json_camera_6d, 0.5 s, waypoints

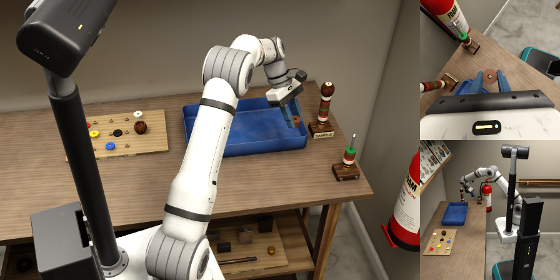R 252 -57 1450, 37 86 35, -67 51 -54, 30. Base. Camera 1138, -2 -74 -68
{"arm": {"position": [0.252, -0.057, 1.450], "rotation": [0.641, 0.034, -0.766, -0.672, 0.506, -0.540], "gripper": 0.030}, "base": [0.000, 0.000, 0.000]}

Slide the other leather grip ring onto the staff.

{"arm": {"position": [0.425, -0.040, 1.417], "rotation": [0.623, 0.040, -0.781, -0.689, 0.501, -0.523], "gripper": 0.000}, "base": [0.000, 0.000, 0.000]}
